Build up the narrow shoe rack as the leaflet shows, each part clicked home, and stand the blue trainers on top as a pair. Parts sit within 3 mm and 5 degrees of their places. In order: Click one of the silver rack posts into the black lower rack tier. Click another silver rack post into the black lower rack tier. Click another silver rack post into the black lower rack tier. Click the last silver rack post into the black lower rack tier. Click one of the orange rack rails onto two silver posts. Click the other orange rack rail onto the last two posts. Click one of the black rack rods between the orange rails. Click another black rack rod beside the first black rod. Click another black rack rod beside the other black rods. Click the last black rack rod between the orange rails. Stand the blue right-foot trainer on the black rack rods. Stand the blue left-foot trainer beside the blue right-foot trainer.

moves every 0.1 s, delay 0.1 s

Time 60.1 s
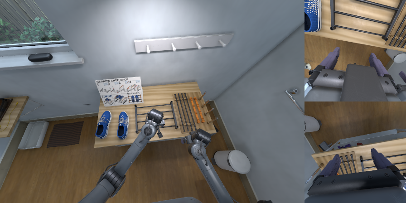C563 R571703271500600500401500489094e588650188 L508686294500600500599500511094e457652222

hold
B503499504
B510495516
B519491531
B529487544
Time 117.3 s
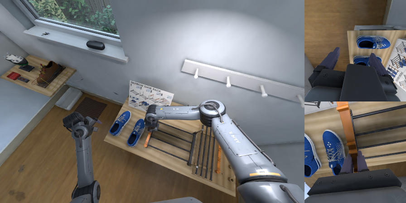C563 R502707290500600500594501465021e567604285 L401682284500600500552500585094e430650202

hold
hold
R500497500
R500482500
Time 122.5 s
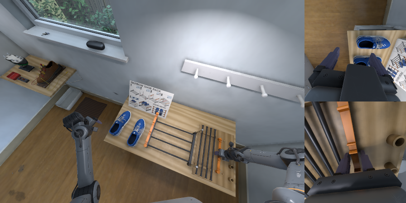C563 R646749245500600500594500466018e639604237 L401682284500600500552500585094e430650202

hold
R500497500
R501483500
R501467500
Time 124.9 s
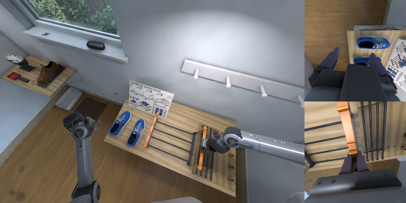C563 R591696257500600500594500465017e647581236 L401683284500600500552500585094e430650202

R500506499
R501512499500500501500
R501514499
R500512500
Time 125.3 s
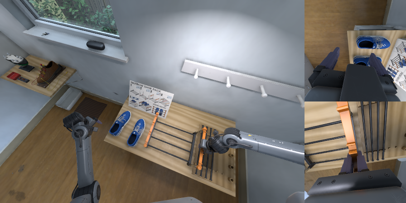C563 R591700257499600500594501465017e647582237 L401683284500600500552500585094e430650202

R500512500
R500512500
R500514500
R500515500
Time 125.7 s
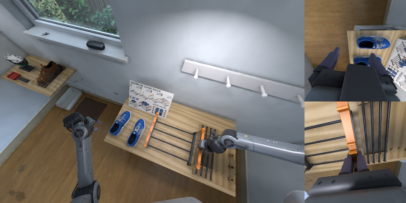C563 R591705257499600500594501465017e645585239 L401683284500600500552500585094e430650202

R500513500
R501511499
R501512499
R501510499
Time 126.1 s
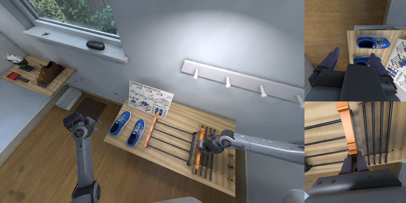C563 R591708257499600500594501465017e645586239 L401683284500600500552500585094e430650202

R501504499
R501498499
R501497499
hold
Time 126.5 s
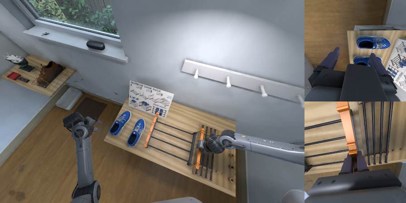C563 R591707257499600500594501465017e645586239 L401682284500600500552500585094e430650202

hold
hold
R500498500500500500513
hold
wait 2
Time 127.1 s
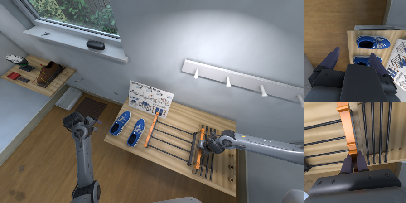C563 R591707257499600500594501465017e645586239 L401682284500600500552500585094e430650202

hold
hold
R500498500
R501483500
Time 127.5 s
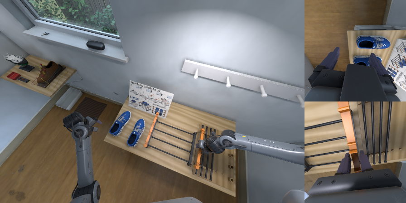C563 R591706257499600500594501465030e645585239 L401683284500600500552500585094e430650202

R505467500
R521468497
R537480492
R545499490
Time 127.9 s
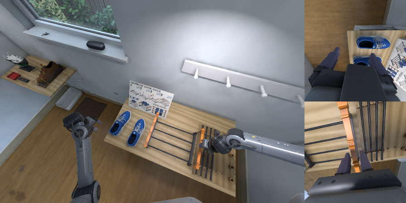C563 R600694255499600500594501465030e650575227 L401683284500600500552500585094e430650202

R546517490
R541530492
R536537493
R533541493500500499500
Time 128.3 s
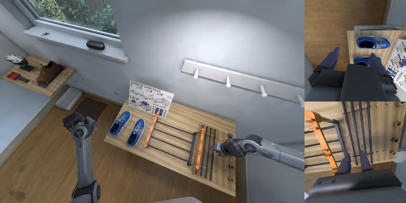C563 R616704252499600500594501465030e651574223 L401683284500600500552500585094e430650202

R531543493
R528543494
R526541495e491524520
R521534496500499500500e491522517
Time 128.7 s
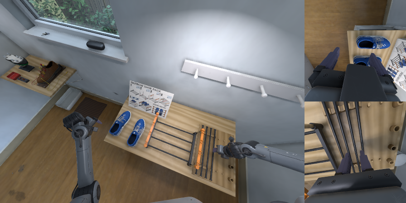C563 R630723249500600500594500465030e648584231 L401683284500600500552500585094e430650202

R515525498
R508514497
hold
hold
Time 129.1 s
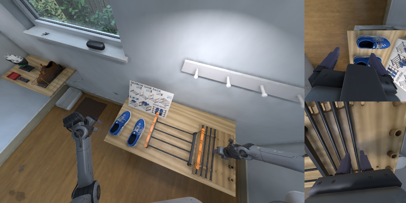C563 R635732248500600500594500466030e646589234 L401682284500600500552500585094e430650202

hold
R500519500
R500537500501501499500
R498539500
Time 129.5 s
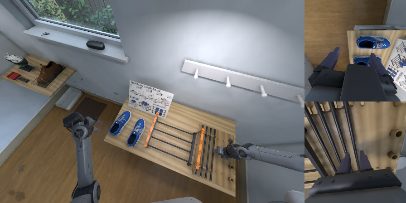C563 R636738248500600500594500466030e643596237 L401683284500600500552500585094e430650202

R499531500500500500500
R501517500
R500505500
hold
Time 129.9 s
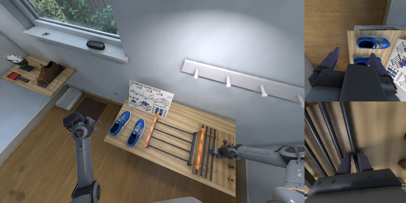C563 R635749248500600500594500465030e638604239 L401682284500600500552500585094e430650202

hold
R500500500500500500470
hold
hold
hold
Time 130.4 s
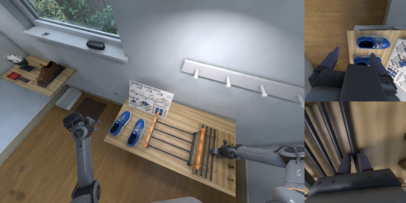C563 R635749248500600500594500465030e638604239 L401682284500600500552500585094e430650202

hold
hold
hold
hold
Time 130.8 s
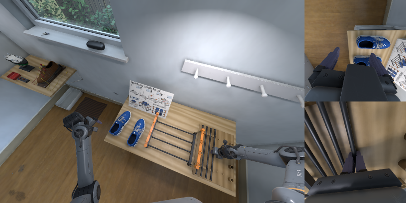C563 R635749248500600500594500465011e638604239 L401682284500600500552500585094e430650202

R500497500
R500482500
R500465500
R501454501500499500500
R498450502500497500500
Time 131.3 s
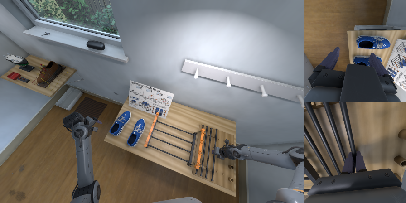C563 R635738248501600500594500466011e645592235 L401682284500600500552500585094e430650202

R493450504500491500500
R490454506500486500500
R486459508499483500500
R483463511499482501500
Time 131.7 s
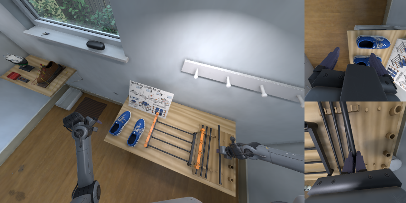C563 R631715251501600501599499484011e651577225 L401682284500600500552500585094e430650202

R479467514500481501500
R477472516500482500500
R473476518499482500500
R470480520499482500500
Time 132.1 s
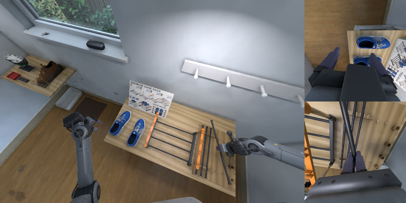C563 R620701258500600500599500513011e652573223 L401682284500600500552500585094e430650202

R468484521500482500500
R467488521500482500500
R467491523500482500500
R466494523500482500500e490511531
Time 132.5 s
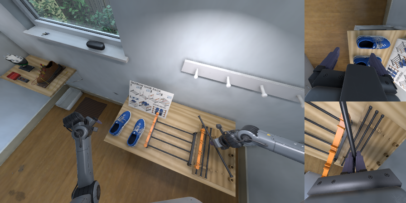C563 R606696267500600500592500540011e649577231 L401682284500600500552500585094e430650202

R466496523500482500500
R466498524500482500500
R465500522500482500500
R465500523500482500500
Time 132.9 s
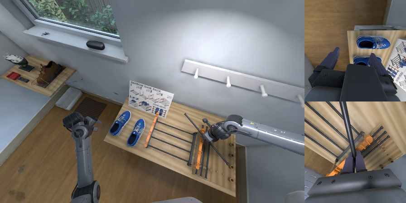C563 R590694277500600500577500564011e643582246 L401682284500600500552500585094e430650202

R466501523500482500500
R466501523500482500500
R466501523500482500500
R465500524500482500500
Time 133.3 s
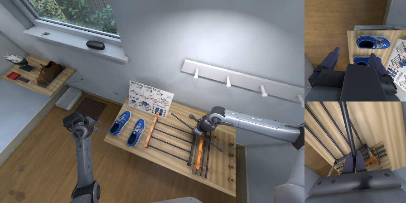C563 R577695286500600500559500581011e632587261 L401682284500600500552500585094e430650202

R464500524500483500500
R464501524500485500500
R469501521500490500500
R475500516
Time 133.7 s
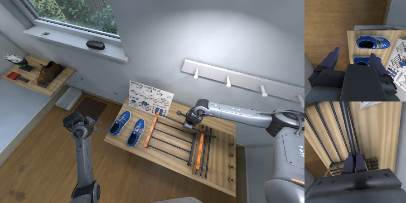C563 R560695297500600500536500593011e619590273 L401682284500600500552500585094e430650202

R487500509500499500500
R496500503
hold
hold
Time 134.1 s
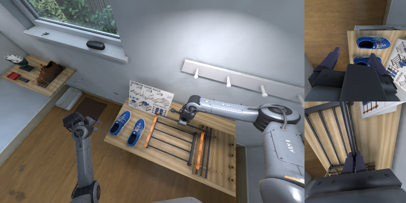C563 R556695300501600500535500594011e616590275 L401682284500600500552500585094e430650202

R501506499
R501513499
R501514499
R500512500
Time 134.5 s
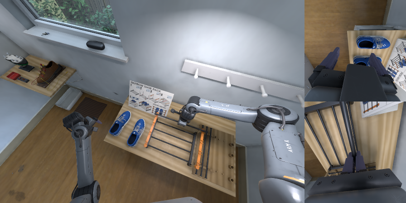C563 R557699299500600500535500594011e615593275 L401682284500600500552500585094e430650202

R500513500501500501500e497503501
R500514500
R500511500
R501511499
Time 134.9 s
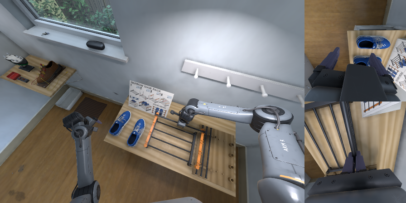C563 R557703300500600501535499594011e614594275 L401682284500600500552500585094e430650202

hold
R501509499
R501502499
R501496499
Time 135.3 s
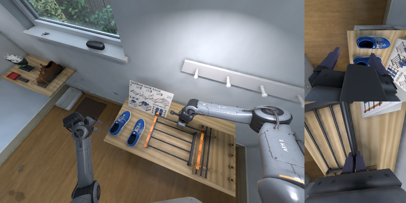C563 R556704300499600501535499594011e614594275 L401682284500600500552500585094e430650202

R501495499
hold
hold
hold
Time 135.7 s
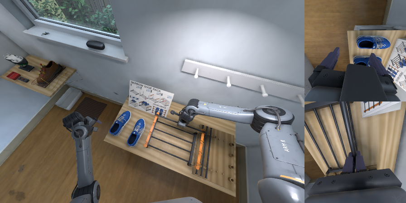C563 R557703299500600501535499594011e614593275 L401682284500600500552500585094e430650202

R500498501499500500519
hold
hold
hold
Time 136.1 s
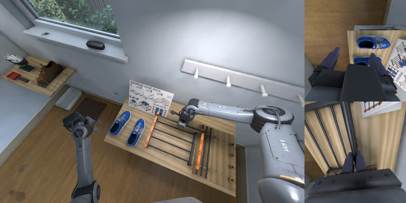C563 R557703300499600501535500594027e614593275 L401682284500600500552500585094e430650202

R500500499
hold
R500498499
R503483498
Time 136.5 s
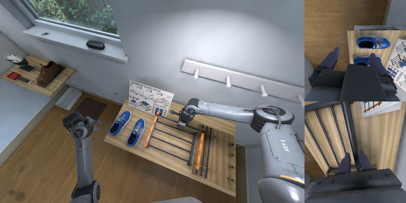C563 R557702299499600500535500594030e614593275 L401682284500600500552500585094e430650202

R508469495
R522474486500504499500
R533486476500509499500
R534494475500514500500
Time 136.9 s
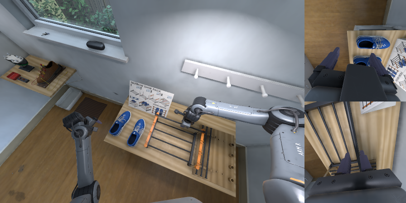C563 R567692292500600501544499590030e625587268 L401682284500600500552500585094e430650202

R529498479500517501500
R526500482500519500500
R525501482499519500500
R526501482499518500500
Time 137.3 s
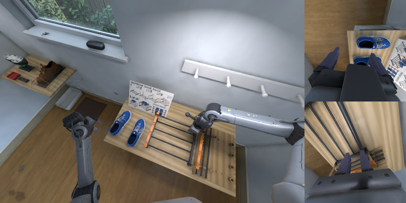C563 R578691285500600501565500576030e635585257 L401682284500600500552500585094e430650202

R526500481500519500500
R526500482500519500500
R526500482500518500500
R525500482500518500500
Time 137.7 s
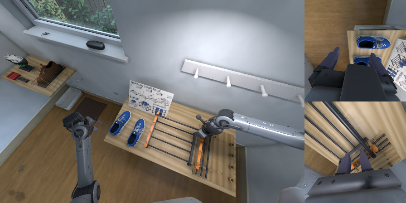C563 R589691277500600500584500554030e643581245 L401682284500600500552500585094e430650202

R526500482500518500500
R526500482500518500500
R526501482500519500500
R526502482500519500500
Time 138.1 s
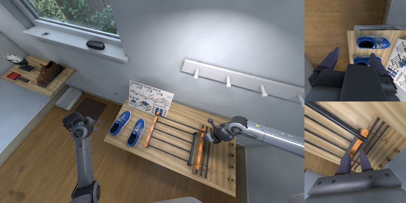C563 R602692268500600500597500525030e649577233 L401682284500600500552500585094e430650202

R525503482500518500500
R525505482500518500500
R525507483500519500500
R524509483500519500500
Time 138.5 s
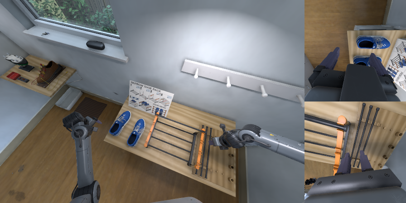C563 R614694260500600500600500496030e651572223 L401682284500600500552500585094e430650202

R523513484500518500500
R522518484500518500500
R521524486500517500500
R518536488500512500500
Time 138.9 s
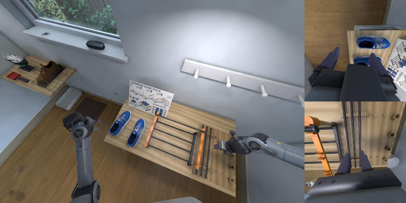C563 R622702254500600500596500472030e652571221 L401682284500600500552500585094e430650202

R514546490500507500500
R507550494
R502549498e487532531
R500541500
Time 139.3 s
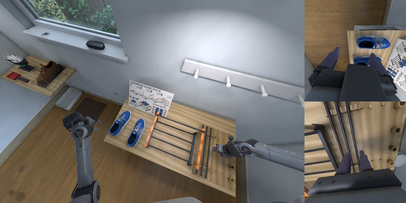C563 R626723251500600499594500466030e648584232 L401682284500600500552500585094e430650202

R500530502
R500516499
R500505500
hold
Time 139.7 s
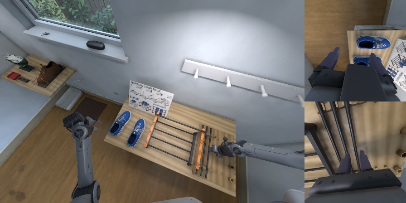C563 R626732251500600500594500466030e645590237 L401682284500600500552500585094e430650202

hold
R500518500
R500536500
R498539499500501500500
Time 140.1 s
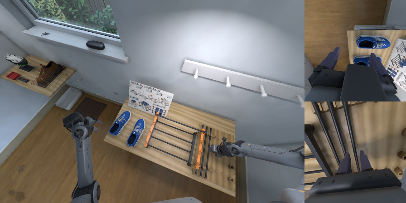C563 R626740252500600500594500466030e641597240 L401682284500600500552500585094e430650202

R499531499
R501517500
hold
hold
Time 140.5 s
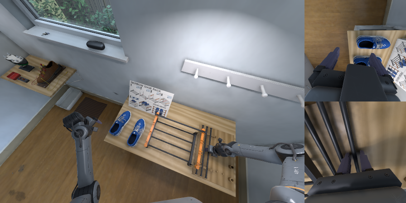C563 R626749251500600500594500465030e637604242 L401682284500600500552500585094e430650202

R500500500
R499500500500500500470
hold
hold
hold
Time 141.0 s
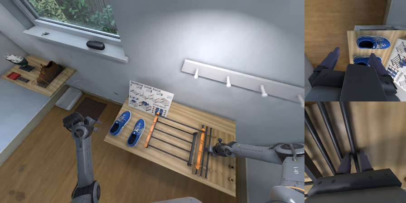C563 R626749251500600500594500465026e637604242 L401682284500600500552500585094e430650202

hold
R500500500
R500497500
R500482500
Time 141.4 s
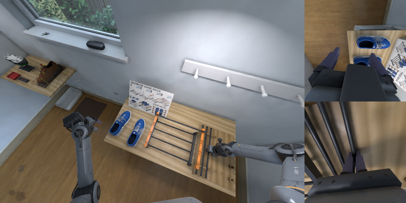C563 R626748251500600500594500465011e637604241 L401682284500600500552500585094e430650202

R500464500
R502452500
R501447500500499500500
R498447500500495500500
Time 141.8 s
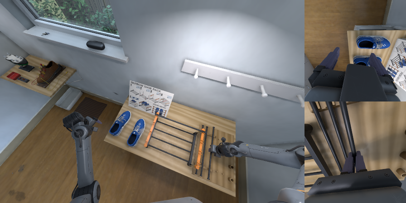C563 R626732251500600500594500466011e646588234 L401682284500600500552500585094e430650202

R496449501500490501500
R493454503499486500500
R490461504499483500500
R485467506500481500500
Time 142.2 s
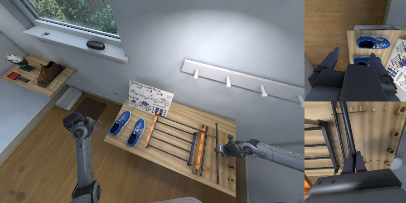C563 R624710252501600500598500482011e651574224 L401682284500600500552500585094e430650202

R481469508500481500500
R476474510500481500500
R472480512500481500500
R468486513499481500500
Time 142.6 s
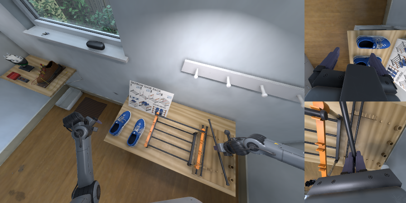C563 R615697256500600501599500511011e652572222 L401682284500600500552500585094e430650202

R466491514499482500500
R465496514500482500500
R465499515500481500500e490514532
R464500514500481500500e487513535
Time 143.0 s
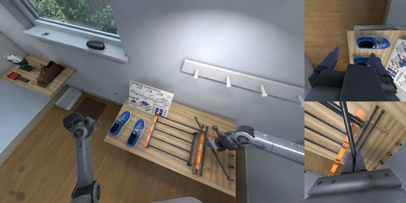C563 R597694262500600500590500543011e648578234 L401682284500600500552500585094e430650202

R465500515500482500500
R465502513500482500500
R465501514500482500500
R465500514500481500500
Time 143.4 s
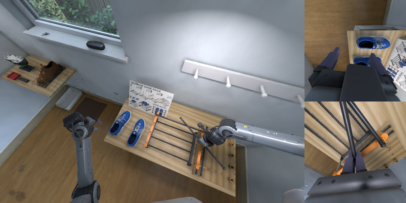C563 R584695268500600501577499564011e641584249 L401683284500600500552500585094e430650202

R465500515500481501500
R465501515500482501500
R465501514500482500500e471508533
R463501515500482500500
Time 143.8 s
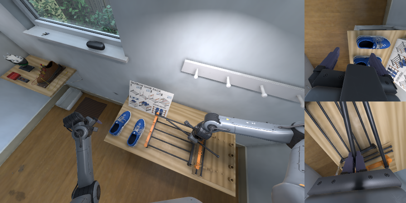C563 R568695274500600500556500583011e630589263 L401683284500600500552500585094e430650202

R462500516500483500500
R467500513500488500500
R473500511500494500500
R485500506
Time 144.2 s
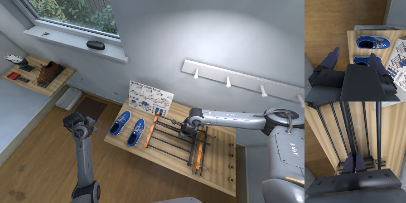C563 R551695281500600500536500593011e617592273 L401682284500600500552500585094e430650202

R495500502
hold
hold
R501507500
